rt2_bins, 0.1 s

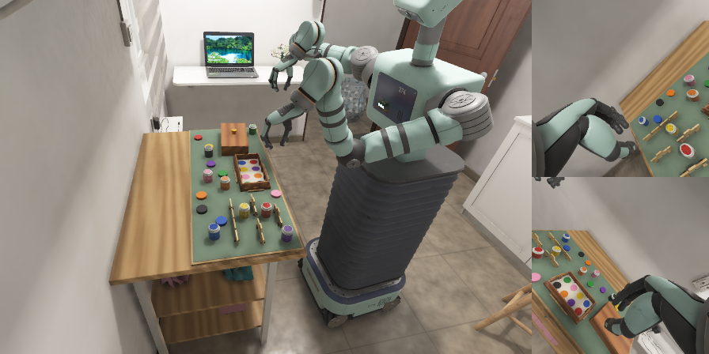R 408 -225 322, 0 0 -100, 100 0 0, 21, tips 13 22 104, 20 55 105, 5 56 105. L 546 121 308, 0 0 -100, -100 0 0, 21, tips 13 -22 104, 20 -55 105, 5 -56 105. Base. Camera 794 738 695, -28 -75 -60, -95 30 6

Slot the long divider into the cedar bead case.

0 127 127 128 128 128 128 189 128 128 128 128 128 128 128 128 128 127 128 128 128 128 128 190 128 128 128 128 127 128 128 128 128 131 130 127
